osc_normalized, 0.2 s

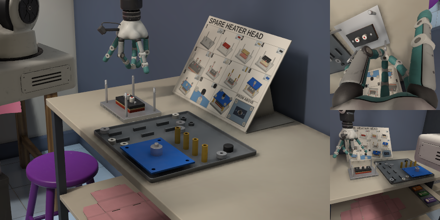R 619 262 134, 0 0 -100, 100 8 0, 17, tips 0 -16 146, 99 -32 141, 9 13 146, -10 13 147, -100 -33 140. Base. Camera -484 -1125 645, 63 69 -36, 74 -67 1

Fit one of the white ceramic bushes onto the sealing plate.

[0.000, 0.000, 0.000, 0.000, 0.000, 0.000, 0.97, 0.000, 0.000, 0.000, 0.000, 0.000, 0.000, 0.000, 0.000, 0.000, 0.000, 0.000, 0.000, 0.000, 0.000, 0.000, 0.000, 0.000, 0.000]
